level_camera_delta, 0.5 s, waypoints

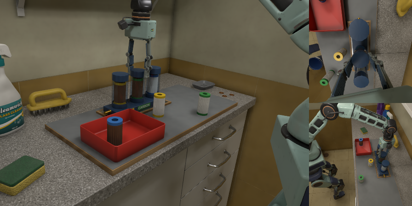R -43 232 917, 0 100 1, -88 0 47, 56. Base. Camera 1268, 3 36 93, 100 -7 0

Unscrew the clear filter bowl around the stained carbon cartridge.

R499501497498366499491
